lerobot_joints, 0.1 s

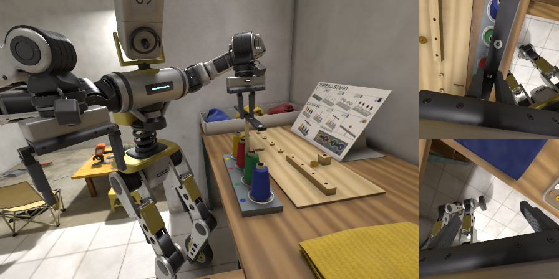R joints 146 84 -127 125 -75 102 -139, 310 -347 1037, 0 0 -100, 0 -100 0, 110. L joints 116 38 -100 113 -70 86 26, 381 113 1046, 3 -3 -100, -73 -68 0, 21. Torso joints 397. Base. Camera 681 -445 1208, -60 72 -35, 79 61 -9
{"right_j1.pos": 145.7, "right_j2.pos": 84.3, "right_j3.pos": -127.2, "right_j4.pos": 125.4, "right_j5.pos": -75.3, "right_j6.pos": 102.0, "right_j7.pos": -139.0, "right_grip.pos": 100, "left_j1.pos": 116.1, "left_j2.pos": 38.0, "left_j3.pos": -99.6, "left_j4.pos": 113.2, "left_j5.pos": -69.8, "left_j6.pos": 86.0, "left_j7.pos": 26.0, "left_grip.pos": 19, "t1.pos": 396.7, "forward.pos": 0.0, "left.pos": 0.0, "turn_left.pos": 0.0}

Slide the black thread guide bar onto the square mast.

{"right_j1.pos": 145.7, "right_j2.pos": 84.3, "right_j3.pos": -127.2, "right_j4.pos": 125.4, "right_j5.pos": -75.3, "right_j6.pos": 102.0, "right_j7.pos": -139.0, "right_grip.pos": 100, "left_j1.pos": 115.2, "left_j2.pos": 38.1, "left_j3.pos": -100.2, "left_j4.pos": 113.8, "left_j5.pos": -71.0, "left_j6.pos": 85.1, "left_j7.pos": 26.3, "left_grip.pos": 0, "t1.pos": 396.7, "forward.pos": -0.1, "left.pos": 0.0, "turn_left.pos": 0.0}
